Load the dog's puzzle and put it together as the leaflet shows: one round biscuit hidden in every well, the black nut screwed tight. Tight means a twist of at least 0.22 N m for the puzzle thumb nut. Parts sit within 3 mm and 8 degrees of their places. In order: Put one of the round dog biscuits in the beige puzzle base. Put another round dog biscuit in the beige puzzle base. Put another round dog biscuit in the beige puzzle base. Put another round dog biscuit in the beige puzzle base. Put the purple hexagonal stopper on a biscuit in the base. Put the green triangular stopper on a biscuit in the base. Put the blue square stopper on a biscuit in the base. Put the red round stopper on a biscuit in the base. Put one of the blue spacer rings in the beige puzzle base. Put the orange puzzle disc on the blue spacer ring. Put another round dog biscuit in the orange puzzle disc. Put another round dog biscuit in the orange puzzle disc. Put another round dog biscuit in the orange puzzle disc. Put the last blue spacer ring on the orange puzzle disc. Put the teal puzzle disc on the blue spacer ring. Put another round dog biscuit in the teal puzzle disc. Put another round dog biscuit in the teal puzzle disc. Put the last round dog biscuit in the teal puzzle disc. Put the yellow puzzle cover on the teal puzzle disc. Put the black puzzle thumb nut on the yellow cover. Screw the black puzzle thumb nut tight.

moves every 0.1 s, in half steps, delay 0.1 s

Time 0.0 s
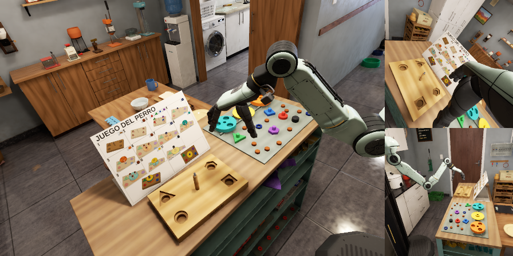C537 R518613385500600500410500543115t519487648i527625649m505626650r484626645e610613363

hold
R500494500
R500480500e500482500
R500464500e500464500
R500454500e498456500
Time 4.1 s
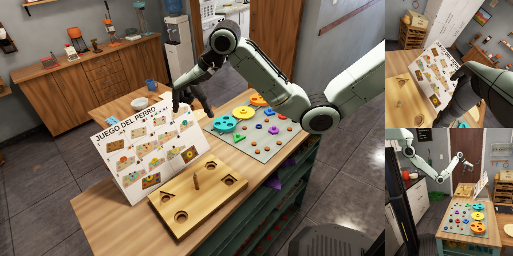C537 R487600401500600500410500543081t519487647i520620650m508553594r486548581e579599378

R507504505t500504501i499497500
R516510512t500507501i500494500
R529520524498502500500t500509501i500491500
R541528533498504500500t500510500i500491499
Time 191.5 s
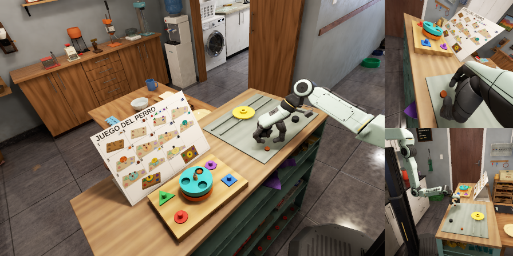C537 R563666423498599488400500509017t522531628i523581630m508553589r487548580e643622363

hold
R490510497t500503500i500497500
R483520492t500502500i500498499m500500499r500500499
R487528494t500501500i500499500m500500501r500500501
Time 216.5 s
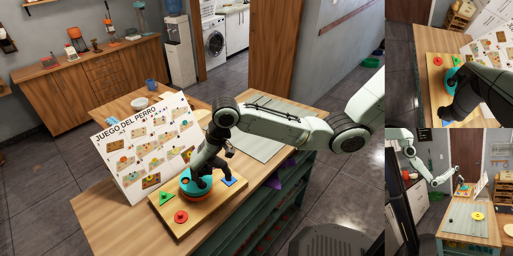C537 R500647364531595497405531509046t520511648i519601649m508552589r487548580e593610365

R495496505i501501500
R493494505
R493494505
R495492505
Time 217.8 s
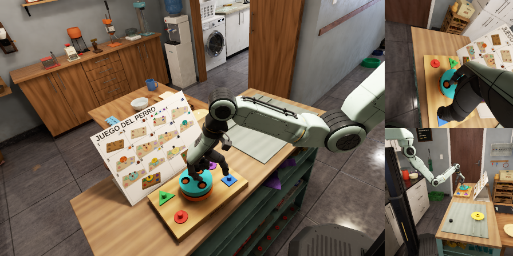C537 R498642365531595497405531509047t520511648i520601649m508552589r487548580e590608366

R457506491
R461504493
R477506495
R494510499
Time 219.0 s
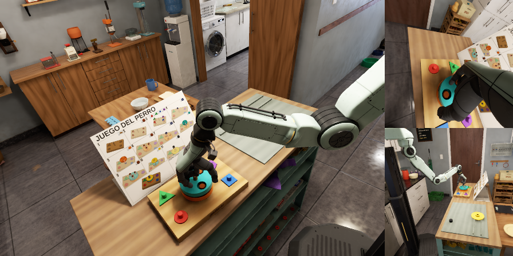C537 R489647364530595497405530509046t520511648i520601649m508552589r487548580e584604365

R504502499
hold
R502496500i500500501
R502488500
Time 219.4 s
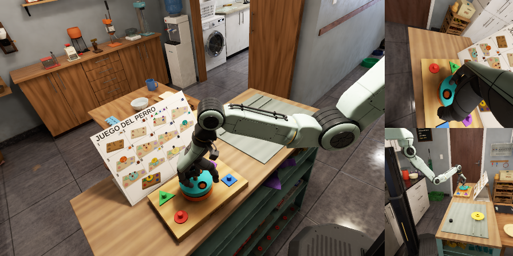C537 R490647363530595497405530509046t520511648i519601649m508552589r487548580e585605365

R500482500
R500478500
R500480500i500500499
R500484500
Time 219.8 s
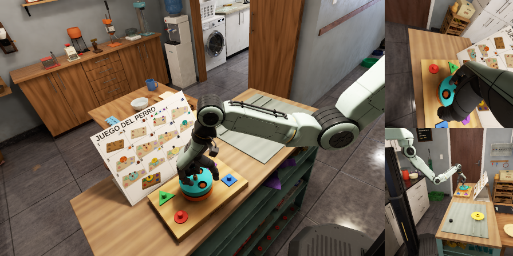C537 R490643363530595497405531509047t520511648i519601650m508552589r487548580e584604365

hold
hold
hold
R503484506t500502496i500496494
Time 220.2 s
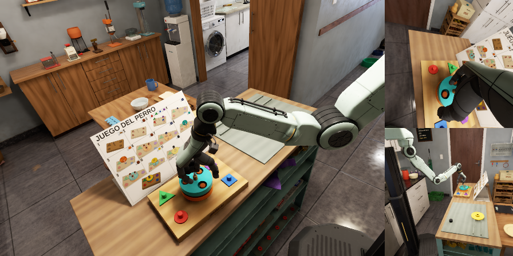C537 R490641363531595497405531509046t520511648i519601649m508552589r487548580e583604365

R506470515t500506490i501493489
R517468540500504502500t501509484i502491485
R531478569501506506500t501505490i501497492
R542494595501506506500t501504491i501497493
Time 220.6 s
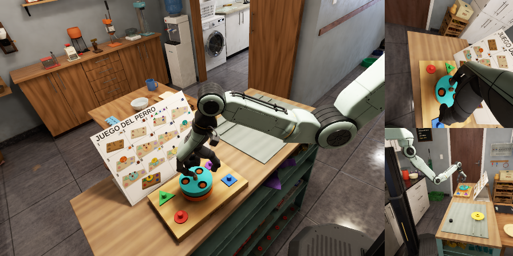C537 R492636368530595497405530510035t520519637i521592637m508552589r487548580e584604367

R551510612501508506500t500503498i500498500r500500499
R553522618501508508500t500501498i500499499r499500500
R551526618501508508500t500501501i500499499r500500499
R551528616501508508500t501503500i501496498m500500498r500500498
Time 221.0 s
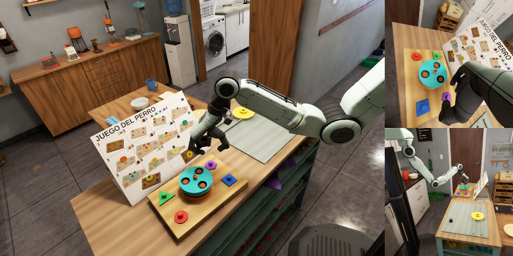C537 R500637387524597496404525515029t521523631i522590633m508552589r487548579e594610375

R551528614503508508500t500499500i500501500m500501500r501500500
R553528616503510508500t501503497i501498498m500500499
R553528616503510508500t501499498i500502499m500500501
R551528616503508508500
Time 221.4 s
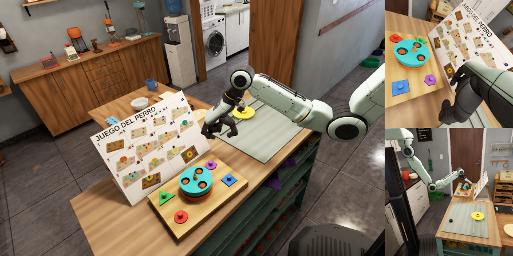C537 R513644416517598495404517522028t521524630i522588631m508553589r487548579e605614382

R551528614503508508500t500498500
R551526616505508507500
R551526616505508507500
R551528614503510508500
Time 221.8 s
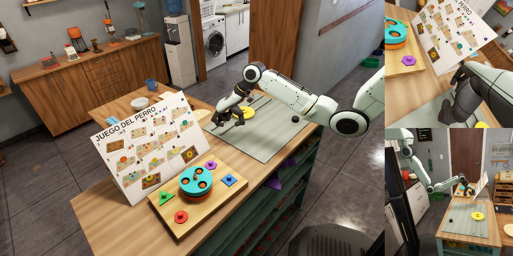C537 R524650442511599496405511528029t522523629i522589630m508552589r487548579e612615388

R551528614503510508500
R551526616505508507500
R551526614505508507500
R551526612505508507500
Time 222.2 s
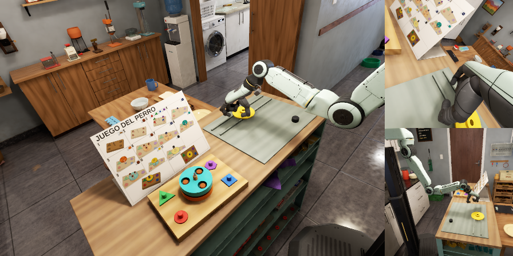C537 R536656467504600497406505535029t522523629i522589630m508552589r487548579e616613397

R548526607505508507500
R540524590505508505500
R529522567504506503500
R517518540504504503500
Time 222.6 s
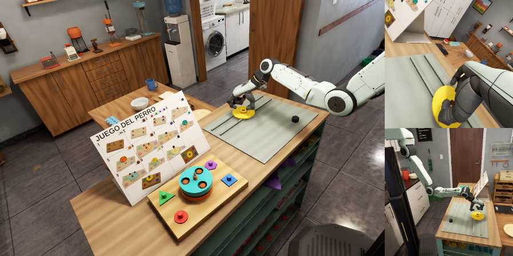C537 R545661488500600499408500540029t522523629i522589630m508552589r487548579e618609408

R509512521
R503508508
hold
hold
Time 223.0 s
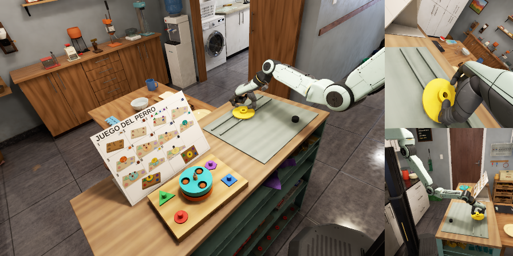C537 R549665497498600501409498542029t522523629i522589630m508552589r487548579e618608411

hold
hold
hold
R502506498t500502500i500498500
R501514496
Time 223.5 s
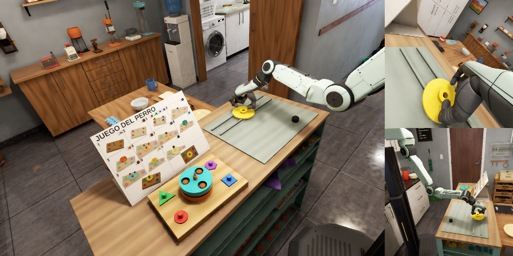C537 R549665497498600501409497542029t522523629i522589630m508552589r487548579e618608411

R502522498t500501500i500499500
R502524498t500503500i500497501
R500520500t500505500i500495501
R500514500
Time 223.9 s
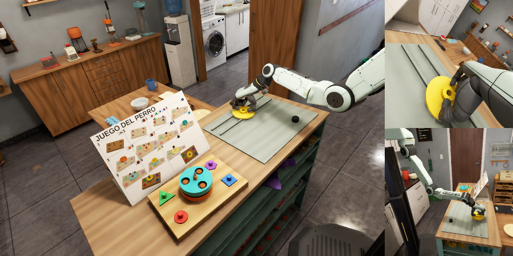C537 R549670496498600501409497542024t522526629i522586631m508552589r487548579e618608411

Rt500502500i501495500
Rt500497500i501494500
Rt500499499i500498499
Rt500504499i500497498m500500498r499500498
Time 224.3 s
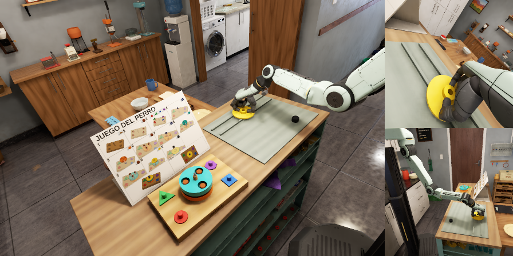C537 R549671496498600501409497542021t522527629i523580631m508552589r487548579e618608411

Rt501509498i501495497m500500496r500500496
Rt501509498i501493497
Rt501509498i502491497m500500496r500500497
Rm500500496r500500497
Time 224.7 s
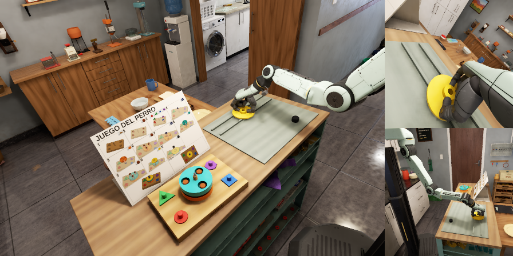C537 R549671496498600501409497542018t522530628i523581630m508552585r487548575e618608411

Ri501491497m500500496r500500497
Rm500500496r500501497
R500498500m500500496r500501497
R498486498
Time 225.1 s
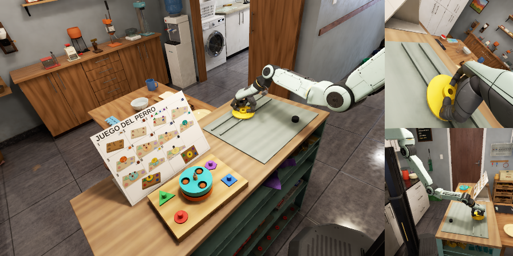C537 R549671496498600501409498542018t522530629i523581630m508553581r487549572e618608411

R495470491m500501497r500501497
R484458470
R471456445500498500500
R457460419500496500500m500501499r499502499
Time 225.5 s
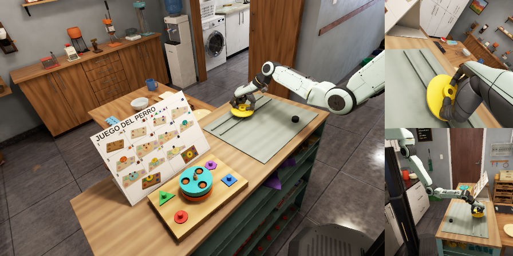C537 R547665493498600501409497542018t523530629i523581630m508553577r487550568e619609408

R447466400498494500500
R444474392498494500500
R442478391498494500500
R442480391500494500500
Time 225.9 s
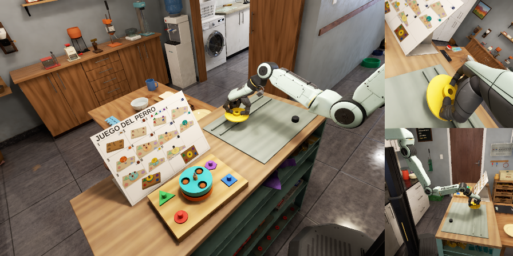C537 R535657470497600501408497538019t523530629i523581630m508554576r486552567e618614397

R442480393500494500500
R444480390498494500500
R444480390498494500500
R442480391498494500500
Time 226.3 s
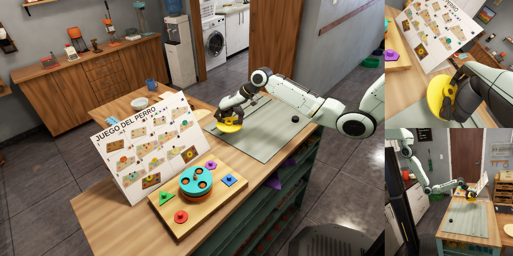C537 R522653446498600502406497534019t523530629i523581630m508554576r486552567e617617386

R442480391498494500500
R442480391498494500500
R444480392
R442478393498496500500
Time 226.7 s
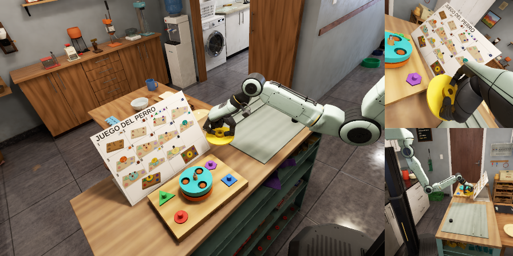C537 R509648422498600501405498531019t523530629i523581630m508554576r486552567e614617379

R442478391498494500500
R442480391500494500500
R444480392500494502500
R444480394498494502500
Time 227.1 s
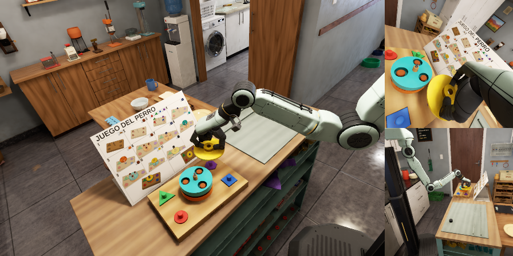C537 R498644401498600501404498528019t523530629i523581630m508554576r486552567e607616374

R447484400498494500500
R457494415
R467502434498496500500
R479510460
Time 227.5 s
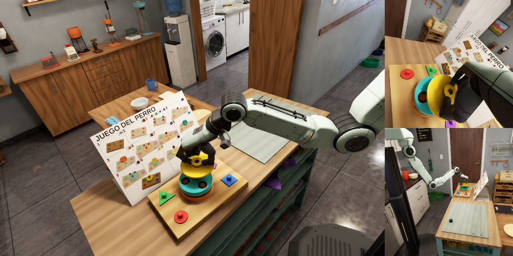C537 R486642378498600501403498524019t523530629i523581630m508554576r486552567e599613368

R490512483
R498508496
R500502500500500502500
hold
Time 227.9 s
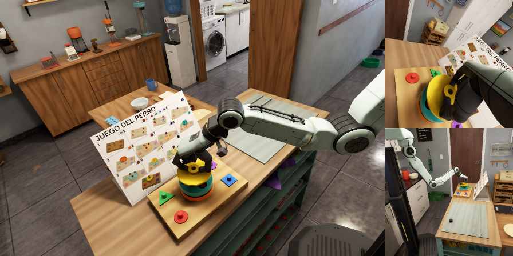C537 R483643374498600500403498523019t523530629i523581630m508554576r486552567e597612367

hold
hold
R500504500500500498500
R498508502501500496500
R498510502
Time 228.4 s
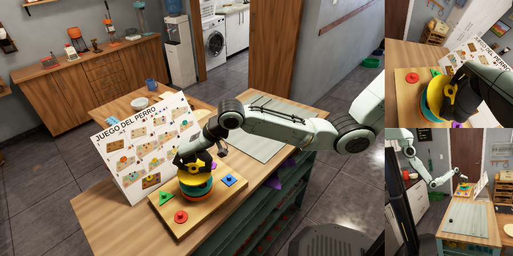C537 R483644374498600501403498523019t523530629i523581630m508554576r486552567e597612367

R500510500
R500510498
R500510500
R502510500
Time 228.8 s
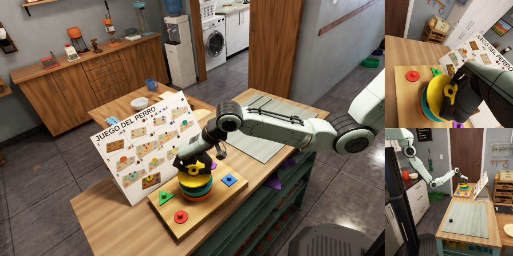C537 R483646374499600501403499523019t523530629i523581630m508554576r486552567e597612366

R502510500
R500510500
R500510500
R500510500t500509496i501491497
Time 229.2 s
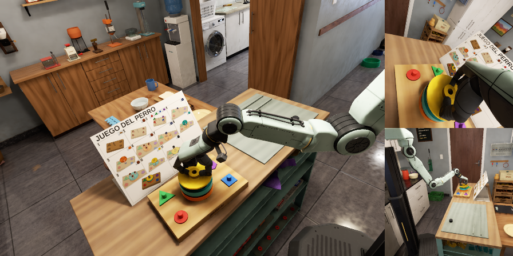C537 R483649374499600501403499523019t523530629i523581630m508554576r486552567e597612366

R500510500
R500510500
R500510502
R500510502
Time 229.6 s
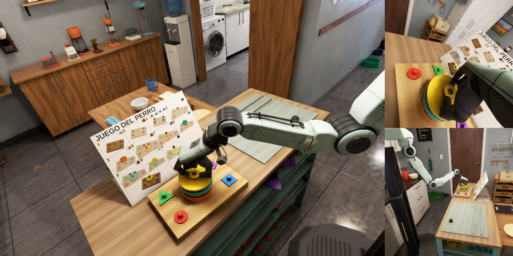C537 R483651374499600501403499523018t522530629i523581631m508554576r486552567e598613366

R500510500t500506498i501493498
R500508500t500502499i500498499
Rt500499500i500501500
hold
